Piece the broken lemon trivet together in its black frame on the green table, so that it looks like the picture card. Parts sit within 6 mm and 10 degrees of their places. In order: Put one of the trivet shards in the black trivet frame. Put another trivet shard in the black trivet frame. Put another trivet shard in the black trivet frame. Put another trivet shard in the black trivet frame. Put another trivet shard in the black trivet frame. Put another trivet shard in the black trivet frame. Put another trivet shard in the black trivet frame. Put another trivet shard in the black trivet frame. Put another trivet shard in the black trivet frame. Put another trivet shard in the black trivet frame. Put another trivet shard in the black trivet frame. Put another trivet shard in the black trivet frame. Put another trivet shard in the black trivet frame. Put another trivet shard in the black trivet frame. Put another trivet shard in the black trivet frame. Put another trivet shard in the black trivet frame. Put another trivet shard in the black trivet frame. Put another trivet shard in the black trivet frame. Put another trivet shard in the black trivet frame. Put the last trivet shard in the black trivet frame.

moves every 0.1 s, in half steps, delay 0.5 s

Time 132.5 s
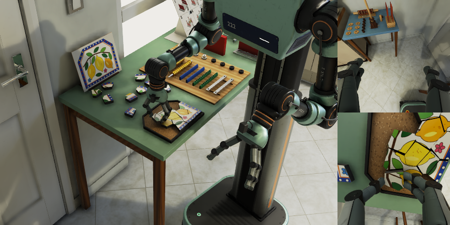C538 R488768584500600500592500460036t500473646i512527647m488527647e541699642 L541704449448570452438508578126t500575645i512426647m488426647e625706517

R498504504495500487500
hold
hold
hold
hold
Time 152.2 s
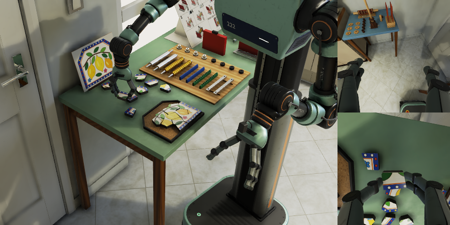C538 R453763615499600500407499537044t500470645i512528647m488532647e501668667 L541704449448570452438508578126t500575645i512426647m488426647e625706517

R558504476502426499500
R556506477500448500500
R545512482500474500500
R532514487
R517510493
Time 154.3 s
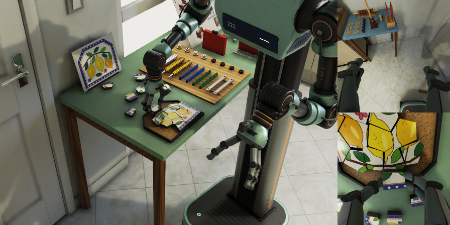C538 R485769600500600500434500425044t500470645i512528647m488532647e531686661 L541704449448570452438508578126t500575645i512426647m488426647e625706517

hold
hold
hold
hold
hold
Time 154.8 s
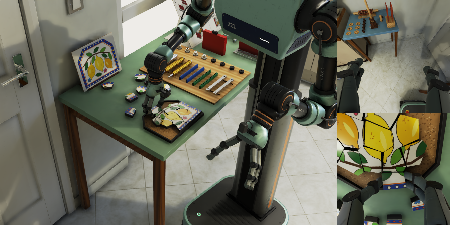C538 R485772600497600498434497425044t500470645i512528647m488532647e533686660 L541704449448570452438508578126t500575645i512426647m488426647e625706517

hold
R501500502
R501502502
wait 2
Rt500509498i500493499m500493499
Rt500503500i500498500m500498500
Rt500499500i500501500m500501500
Rt500498500i500502500m500502500
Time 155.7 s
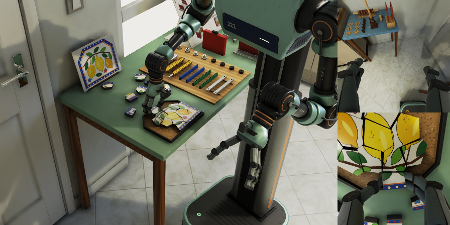C538 R485772601497600498434496425044t500470645i512528647m488532647e533686661 L542704449448570452438508578126t500575645i512426647m488426647e625706517

Rt500497500i500503500m500503500
Rt500497500i500503500m500503500
Rm500503500
Rm500503500
Rm500503500
Rm500503500
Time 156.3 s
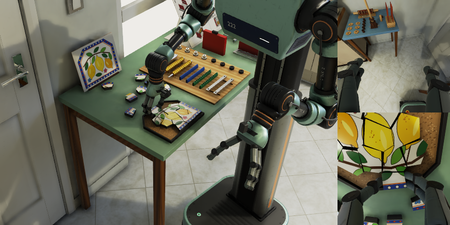C538 R485772601497600498434496425047t500468646i512530647m488534647e533686660 L542704449448570452438508578126t500575645i512426647m488426647e625706517

Rm500503500
Rm500503500
Rm500503500
R500496500t500496500i500505500m500506500
R497478502501500497500t500487500i500514500m500516500
R491460505502502496500t500487500i500514500m500519499
R469458515504514495500t500490500m500511500
R445462524502532496500m500499500
R431472528501562497500
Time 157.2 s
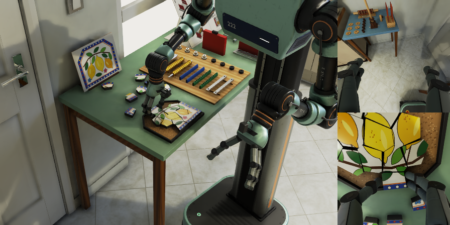C538 R485772601497600498434496425052t500465646i512533647m488537646e533686661 L542704449447570452438508578126t500575645i512426647m488426647e625706517

R424480532501590497500m500495500
R412484539500602500500m500497500
R398486544500604500500
R392486545500604500500
R392486545501604502500
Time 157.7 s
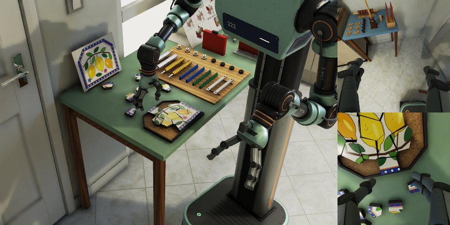C538 R479764604499600500426499433081t500452646i512546647m488553646e520679666 L542704449447570452438508578126t500575645i512426647m488426647e625706517

R404488541499602503500
R418490537499600503500
R431492532501584502500
R445494524501562502500
R457500518501534502500
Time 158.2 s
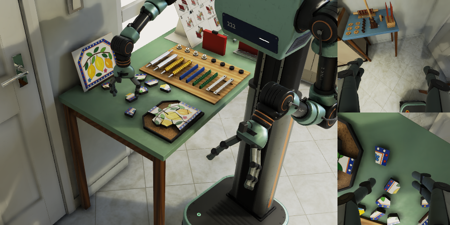C538 R450760615501600500403501526079t500452646i512547647m488548647e499666667 L541704449448570452438508578126t500575645i512426647m488426647e625706517

R467504514
R484504509
hold
R503498501
R503496501500500500500
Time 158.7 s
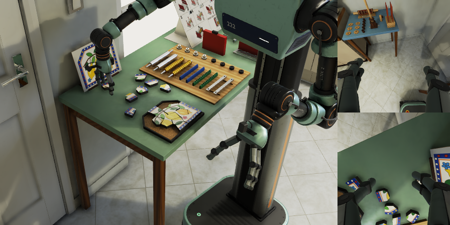C538 R430758624500600500448500585079t500452646i512547647m488548647e493667662 L541704449448570452438508578126t500575645i512426647m488426647e625706517

hold
hold
hold
hold
R503496498
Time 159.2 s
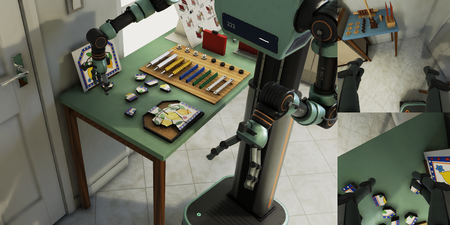C538 R426759625500600500449500586079t500452646i512547647m488548647e492670659 L541704449448570452438508578126t500575645i512426647m488426647e625706517

R506496499
R504496500
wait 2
B497503496
B489511485
B478522469
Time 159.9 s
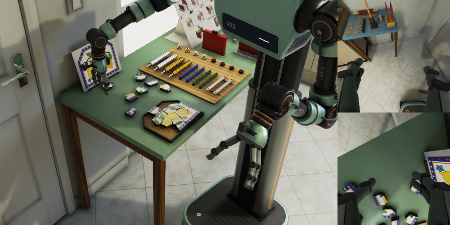C538 R426759625500600500449500586079t500452646i512547647m488548647e492670659 L541704449448570452438508578126t500575645i512426647m488426647e625706517

B469532456
B463538448
B461540445
B463537448
B471529459
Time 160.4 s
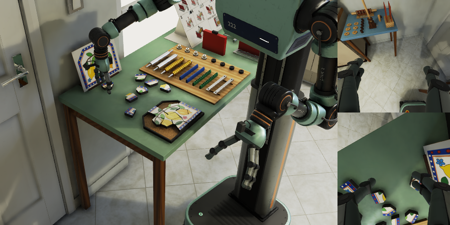C538 R429760628501600500451500587079t500452646i512547647m488548647e496670661 L540704450447570453440508579126t500575645i512426647m488426647e627706517

B482518474
B494507489
hold
hold
hold
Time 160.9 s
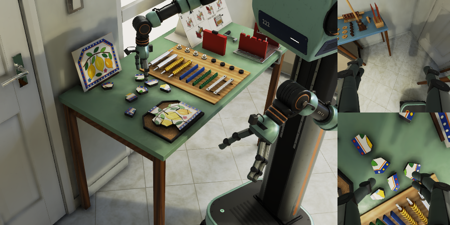C538 R474758655500600500469500595079t500452646i512547647m488548647e540670674 L548703458438570464457507590126t500575645i512426647m488426647e643706507

hold
hold
hold
hold
hold
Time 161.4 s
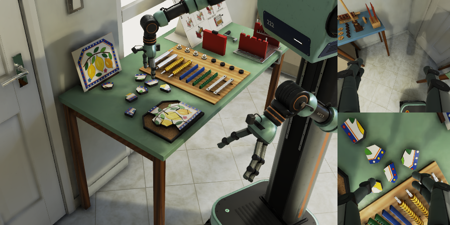C538 R479760658501600500472500596079t500452646i512547647m488548647e551670675 L546704459437570466459508591126t500575645i512426647m488426647e645706505

hold
hold
hold
hold
hold
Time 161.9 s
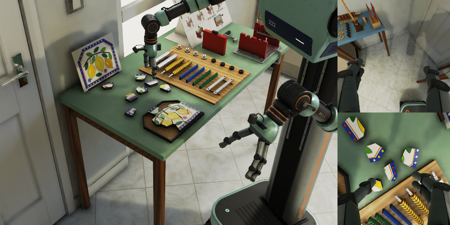C538 R480759658500600500472500596079t500452646i512547647m488548647e551670675 L547704459437570466459508591126t500575645i512426647m488426647e646706505

hold
R487502510
R471506521
R456510532
R449514536
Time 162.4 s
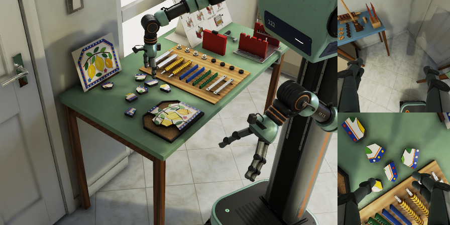C538 R480759658500600500472500596079t500452646i512547647m488548647e551670675 L547704459437570466459508591126t500575645i512426647m488426647e646706505

R457516529501498502500
R475514517
R490508510
hold
hold
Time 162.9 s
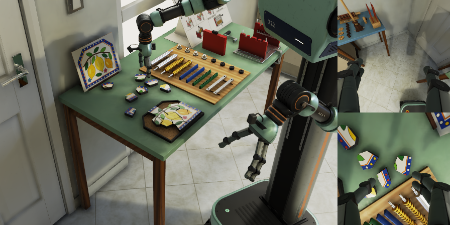C538 R472761663501600500472500596079t500452646i512547647m488548647e547674670 L547704459437570466459508591126t500575645i512426647m488426647e645706505

hold
hold
R501510497t500503500i500496500m500496500
R501524497t500504500i500495500m500495500
R502530499500502500500m500495500
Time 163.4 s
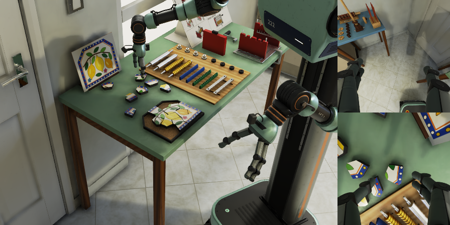C538 R467764667500600500471500596079t500452646i512547647m488548647e541677663 L547704459437570466459508591126t500575645i512426647m488426647e646706505

R502528499t500503500i500495500m500495500
R502524499t500502500i500495500m500495500
R503518498t500504500i500495500m500495500
R502508499t500504500i500495500m500495500
Rt500505500i500495500m500495500
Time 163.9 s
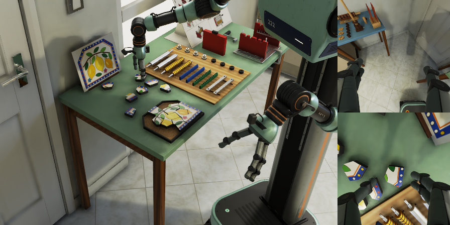C538 R466767667500600500471500596074t500454646i512545647m488545647e540679661 L547704459437570466459508591126t500575645i512426647m488426647e646706505

Rt500505500i500495500m500495500
Rt500505500i500495500m500495500
Rt500505500i500495500m500495500
Rt500505500i500495500m500495500
Rt500505500i500495500m500495500
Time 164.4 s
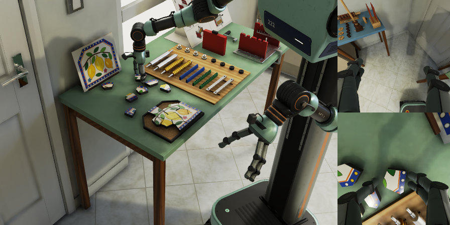C538 R466773667500600500472500596062t500459646i512537647m488538647e538681656 L547704459437570466459508591126t500575645i512426647m488426647e646706505

Rt500505500i500494500m500495500
Rt500500499i500499500m500495500
Rt500501500i500498500m500499500
Rt500506499i500495499m500497499
Rt500511498i500492498m500495499
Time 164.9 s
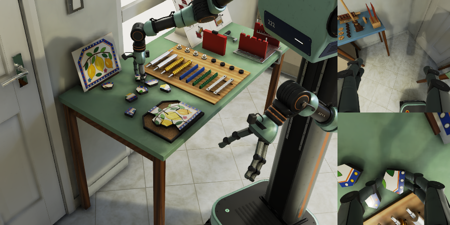C538 R466773667500600500472500596048t500466646i512531647m488531647e538681656 L547704459437570466459508591126t500575645i512426647m488426647e646706505

R504494500t500514497i500490497m500492498
R503478498
R503460494500498500500m500491498
R517452470500492500500
R534454439500484500500
R548468411500468500500
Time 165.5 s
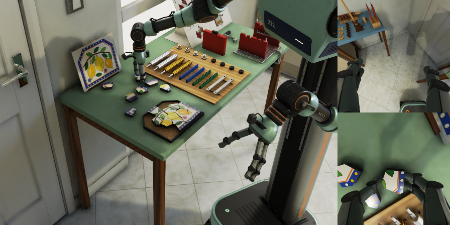C538 R466773667500600500472500596045t500467646i512530647m488528647e538681656 L547704459437570466459508591126t500575645i512426647m488426647e646706505

R557482390500452500500
R559492381499450498500
R559496381499452498500
R558498384500452500500
R558500387498452501500
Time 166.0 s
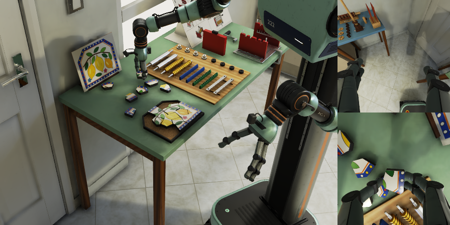C538 R470765660500600501466499594043t500468645i512529647m488528647e545679664 L547704459437570466459508591126t500575645i512426647m488426647e646706505

R550502402497458499500
R541504419499466498500
R529508442500480500500
R519512464
R509508483499500498500
